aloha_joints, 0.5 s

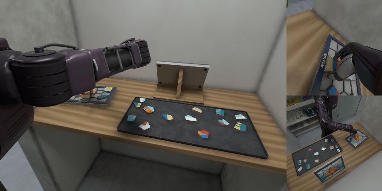R joints 86 39 -109 90 104 -33 -27, 526 -62 881, 1 2 -100, 37 93 2, 20, tips 13 17 104, 13 61 105, 6 38 53, -9 35 47, -18 35 43. Torso joints 666. Base. Camera -230 -351 1307, 87 -1 -50, -1 -100 0
[1.508, 0.675, -1.898, 1.569, 1.820, -0.577, -0.477, 0.25, 0.013, 0.017, 0.104, 0.013, 0.061, 0.105, 0.006, 0.038, 0.053, -0.009, 0.035, 0.047, -0.018, 0.035, 0.043, 0.666, 0.000, 0.000, 0.000]

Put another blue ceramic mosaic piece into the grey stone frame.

[1.466, 0.596, -1.890, 1.469, 1.828, -0.551, -0.489, 0.06, 0.014, 0.027, 0.102, 0.014, 0.050, 0.103, 0.006, 0.038, 0.053, -0.009, 0.034, 0.047, -0.018, 0.035, 0.043, 0.668, 0.000, 0.000, 0.000]
